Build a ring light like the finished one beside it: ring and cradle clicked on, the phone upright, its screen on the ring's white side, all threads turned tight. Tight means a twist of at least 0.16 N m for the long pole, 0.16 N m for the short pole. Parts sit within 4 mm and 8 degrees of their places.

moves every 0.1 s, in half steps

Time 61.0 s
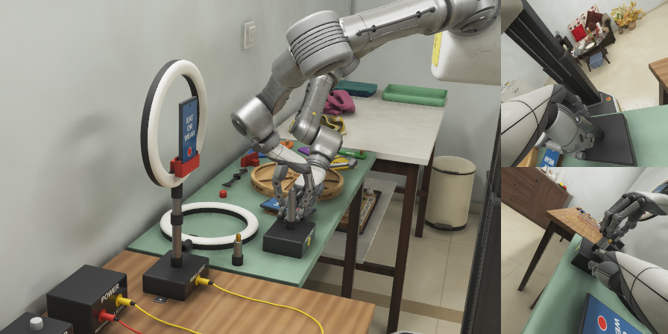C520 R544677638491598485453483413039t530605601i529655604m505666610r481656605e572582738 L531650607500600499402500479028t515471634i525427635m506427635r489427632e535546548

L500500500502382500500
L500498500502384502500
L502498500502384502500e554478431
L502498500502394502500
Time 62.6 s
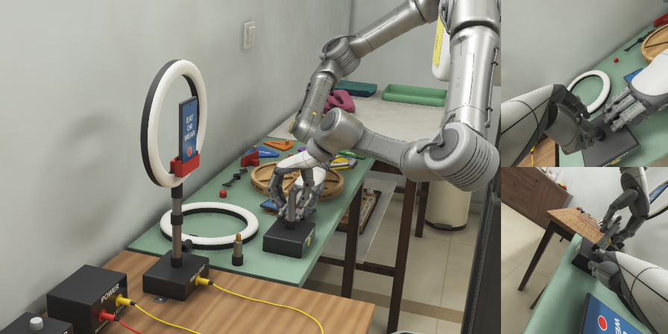C520 R545677638491599485453483413039t530605601i529655604m504666610r481656605e572582738 L531650607501600501597499477028t515471634i525427635m506427635r489427632e601590523

L500498502498382502500e555632631
Rm499479518 L502498502496384502500
L502500504496388502500m500502500r500502500e514596654
L504500504496404502500t501496501i500504501m500505500r500505500
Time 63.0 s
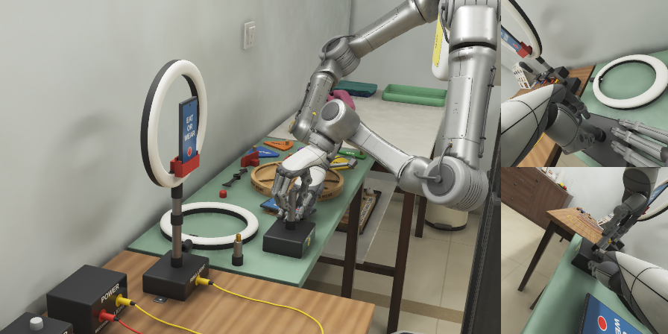C520 R544676638491598485453483413039t530605601i529655604m505665610r481656605e572582738 L531650607500600501584499554027t515471634i525427635m506428635r489428632e610614551

L502498504496428500500m500505500r500505500
L502498502496460500500t501496500i500505500m500505500r500506500
Rm499480518 L502498500498484500500t501494500i500507500m500505500r500506500
Lt500499500i500507500m500505500r500506500
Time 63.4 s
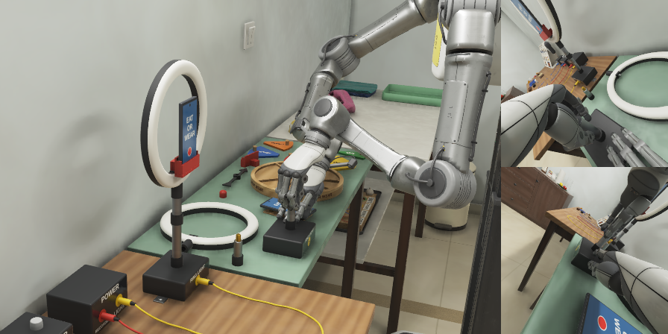C520 R544676638491598485453483413039t530605601i529655604m505666610r481656605e572582738 L531650607500600500568500574016t516467635i525435636m506435636r489436632e610620566

Li500507500m500506500r500506500
Rm499480518 Lt500500499i500506499m500506499r500506500
Lt501494498i500504498m500501499r500506500
L502500502500502500500t502485496i499507497m500502498
